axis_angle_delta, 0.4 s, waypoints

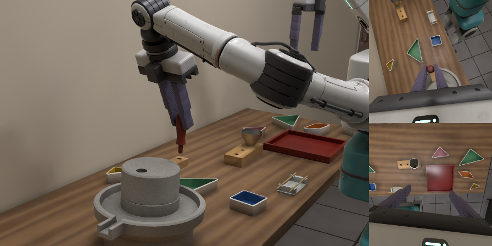R 381 -318 351, 1 0 -100, -20 -98 0, 128. L 423 380 249, -9 -40 -91, -97 23 0, 24. Base. Camera -129 1367 553, 47 -84 -26, -87 -50 5

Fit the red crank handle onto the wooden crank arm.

right position: 0.1 0.1 0.1; rotation: -0.01 -0.01 1.00 0.6
left position: 0.0 0.0 -0.4; rotation: 0.86 0.15 0.49 0.3; gripper: 0.0
base: 0.0 0.0 0.0
